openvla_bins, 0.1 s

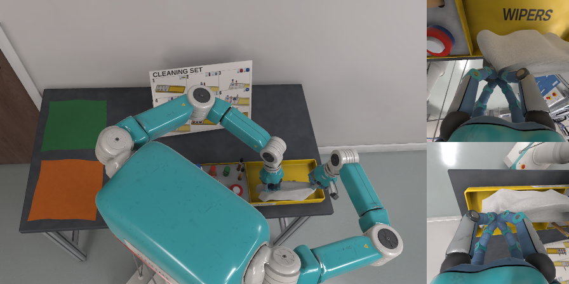R 380 160 1346, -22 48 85, -75 -64 17, 0, tips 0 -9 120, 6 0 118, 0 4 118, -7 0 119. L 212 170 1326, 8 67 74, 63 -61 49, 3, tips 0 9 120, 10 0 120, 0 -8 120, -5 0 118. Base. Camera 2167, 8 -48 -87

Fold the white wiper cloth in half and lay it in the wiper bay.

127 129 131 128 128 128 0 128 128 128 128 128 128 128 128 128 128 128 128 128 129 131 128 128 128 0 128 128 128 128 128 128 128 128 128 128 128 128 128 128 128
